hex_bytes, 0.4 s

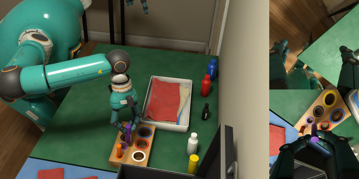R -24 723 727, 10 99 -13, 82 -1 58, 11, tips 0 -15 145, 12 14 146, -12 12 147. L 13 644 1500, 8 100 -2, 54 -6 -84, 126, tips 0 75 145, 12 -74 146, -12 -74 146. Base. Camera 847, 0 62 79, 100 0 0

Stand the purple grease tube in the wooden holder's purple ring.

8A673E8C381081B86AFFF800800800800800800800800800800800800800800800000800800800800800800800800800800800800
